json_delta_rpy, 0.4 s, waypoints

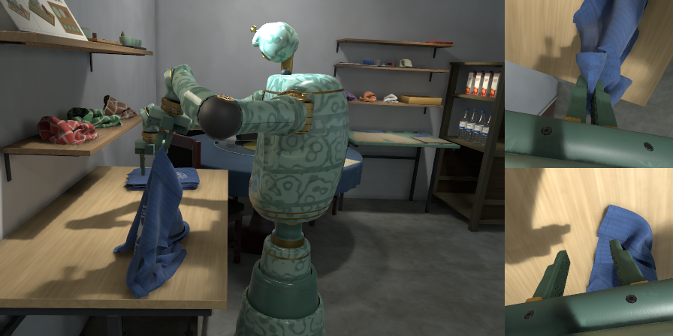R 512 -74 994, 1 1 -100, -100 0 -1, 52. L 418 232 1146, 26 0 -97, -97 -2 -26, 7. Base. Camera 210 1304 1397, -5 -96 -26, -100 4 5

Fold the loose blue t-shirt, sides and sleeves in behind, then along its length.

{"right": {"position": {"x": -2.0, "y": 0.1, "z": -2.0}, "rotation": {"roll": 0.9, "pitch": 0.1, "yaw": 0.0}}, "left": {"position": {"x": 0.0, "y": 0.0, "z": 6.0}, "rotation": {"roll": 0.0, "pitch": -0.1, "yaw": 0.0}, "grip": 0.05}}
